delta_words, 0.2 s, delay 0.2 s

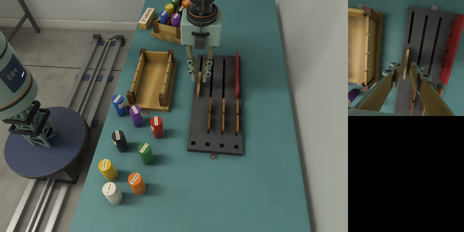R 55 703 677, -1 100 0, 99 1 -13, 27. Camera 775, -4 82 58, 100 5 0

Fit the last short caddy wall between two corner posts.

R down 11 tipaway 0 close 1
